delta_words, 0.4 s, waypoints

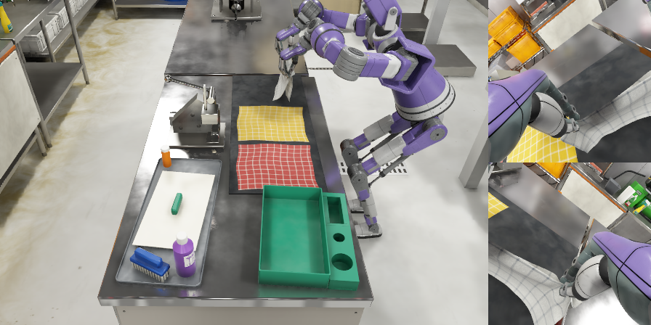R 185 822 1781, -1 100 0, -100 -1 -2, 0, tips 15 37 126, 21 51 126, 4 52 126, -13 47 122. L 188 822 1606, -1 100 0, 100 1 1, 0, tips 16 -39 125, 22 -52 126, 4 -50 125, -12 -47 122. Base. Camera 958, 0 63 77, 100 0 0

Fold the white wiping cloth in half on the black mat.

R left 15 up 6 away 1 tipright 2t501517494i499493497m500495497r500500500 L left 14 up 7 tipright 2t501485495i499508497m500502499r500499500 B500500500
